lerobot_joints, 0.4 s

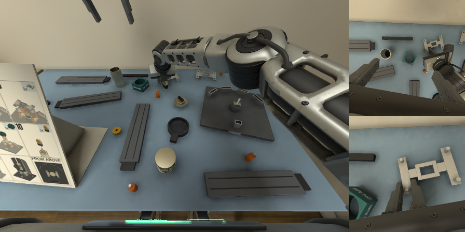R joints 95 -11 -121 39 98 -48 41, 653 68 16, 51 14 -85, 26 -97 0, 17. L joints 123 22 -109 50 113 -89 14, 605 199 279, 29 -6 -96, -21 -98 0, 110. Torso joints 294. Base. Head 0 50. Camera 117 0 363, 64 0 -77, 0 -100 0
{"right_j1.pos": 95.0, "right_j2.pos": -11.3, "right_j3.pos": -121.2, "right_j4.pos": 39.3, "right_j5.pos": 98.1, "right_j6.pos": -48.0, "right_j7.pos": 40.6, "right_grip.pos": 16, "left_j1.pos": 122.8, "left_j2.pos": 22.3, "left_j3.pos": -109.0, "left_j4.pos": 50.2, "left_j5.pos": 112.6, "left_j6.pos": -88.6, "left_j7.pos": 13.9, "left_grip.pos": 100, "t1.pos": 293.9, "forward.pos": 0.0, "left.pos": 0.0, "turn_left.pos": 0.0, "pan.pos": 0.0, "tilt.pos": 49.9}

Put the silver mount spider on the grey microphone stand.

{"right_j1.pos": 97.8, "right_j2.pos": -9.5, "right_j3.pos": -120.3, "right_j4.pos": 43.2, "right_j5.pos": 97.9, "right_j6.pos": -49.3, "right_j7.pos": 42.0, "right_grip.pos": 11, "left_j1.pos": 122.9, "left_j2.pos": 22.4, "left_j3.pos": -109.0, "left_j4.pos": 50.3, "left_j5.pos": 112.6, "left_j6.pos": -88.6, "left_j7.pos": 14.0, "left_grip.pos": 100, "t1.pos": 294.0, "forward.pos": -0.3, "left.pos": 0.0, "turn_left.pos": 0.0, "pan.pos": 0.0, "tilt.pos": 49.9}
